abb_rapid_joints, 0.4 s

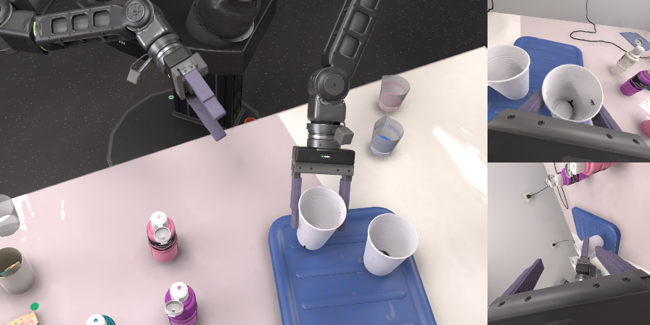R joints 19 99 81 123 25 -58 160, 440 291 998, 51 81 -28, -33 -12 -94, 110. L joints -68 -35 -102 126 44 -20 86, 496 522 869, 72 23 -65, 35 -94 5, 77. Torso joints 508. Camera 1019 535 1753, -55 -18 -81, -36 93 4
T_ROB_R: MoveAbsJ [19.2,99.0,80.5,123.3,24.7,-57.7,160.1], vmax, fine, tool0;
T_ROB_R: g_MoveTo 109.8;
T_ROB_L: MoveAbsJ [-68.2,-35.1,-102.4,125.5,44.2,-19.5,86.3], vmax, fine, tool0;
T_ROB_L: g_MoveTo 77.1;
Set_torso [507.8];

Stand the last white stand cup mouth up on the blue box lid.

T_ROB_L: MoveAbsJ [-70.6,-41.5,-105.0,125.8,37.5,-25.2,85.4], vmax, fine, tool0;
T_ROB_L: g_MoveTo 75.7;
